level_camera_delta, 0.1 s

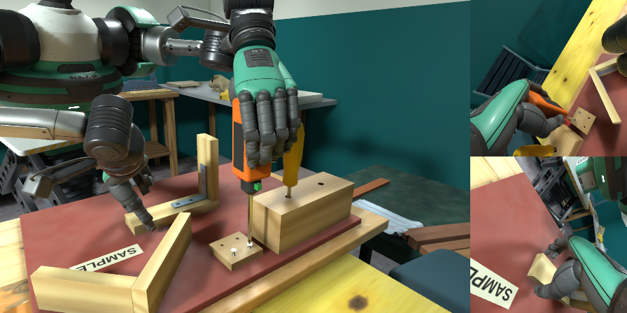R -166 278 481, 30 93 22, -59 0 81, 62, tips 15 8 125, 24 85 126, 6 85 125, -10 40 66, -21 39 59. L 21 130 396, 2 100 3, -13 -2 99, 32, tips 29 -27 123, 18 -77 125, 3 -71 125, -12 -68 122, -28 -71 109. Base. Camera 312, 0 33 94, 100 0 0

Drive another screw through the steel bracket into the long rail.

R500500500t500500500i500500500m500500500r500500500l500500500 L500500501500500500485t496461481i501524494m502515494r500500500l500500500 B500500500
